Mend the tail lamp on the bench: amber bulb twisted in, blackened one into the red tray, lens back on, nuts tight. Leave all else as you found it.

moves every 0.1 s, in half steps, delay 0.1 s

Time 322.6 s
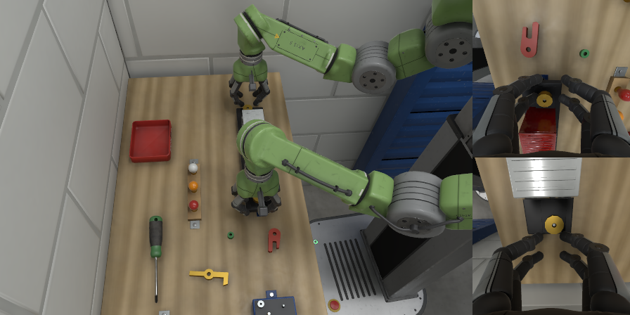C556 R508708440500600500400500493025t518481646i518522647m482522647r482478647e580657418 L508708355501600500400501493029t518523647i518478647m482469648r482521647e580657327

R516498445 L550496496m500510498
R496500440i500492498 L548498475m500503499
R477500458i500486497 L520498473
R457498487i500490498 L495502482m500499500
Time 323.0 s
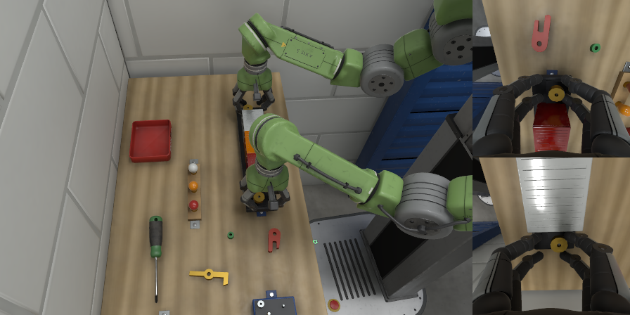C556 R509708431500600501400500494031t519478646i518525647m482522647r482478647e584658415 L514707355499600500400499493029t518523647i518478647m482479646r482528648e585659326

R453498513i500498500 L482502493r500491498
R467500540i500501501 L484500501r500491498
R488500555 Lr500495499
R512496555 Lr500499500
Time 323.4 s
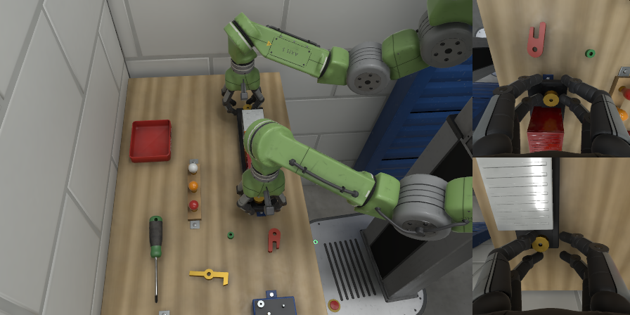C556 R502708433502600500400502494037t520467648i518521646m482522647r482478647e576658417 L512708353500600500400500493029t518523647i518478647m482478646r482521646e583658326

R529498536t498515498 L502500502r500501501
R540500505t499510499
R537500483t500502500
R522498472t500498500
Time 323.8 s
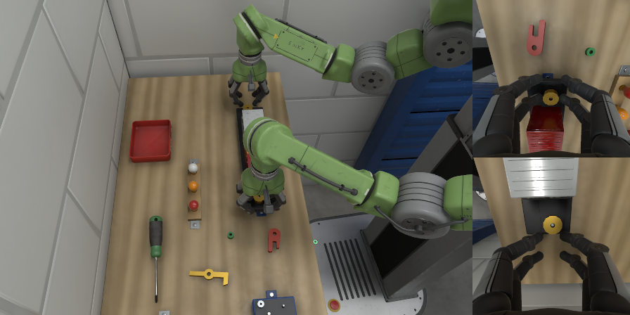C556 R507708439500600500400500493024t518481646i518521647m482522647r482478647e579658418 L512708354500600500400500493029t518523647i518478647m482478646r482522647e583658326

R508496474
R495500482
R485500491i500492498
Ri500491498
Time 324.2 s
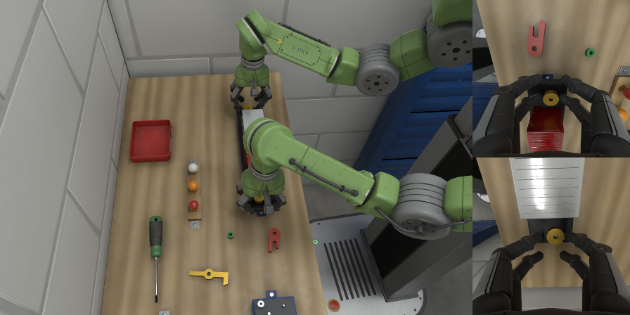C556 R507708435500600500400500493032t518478646i518526648m482522647r482478647e582658416 L512708353500600500400500493029t518523647i518478647m482478646r482522647e583658326

R496498500i500495498
Ri500499500
Ri500501500
R502498498
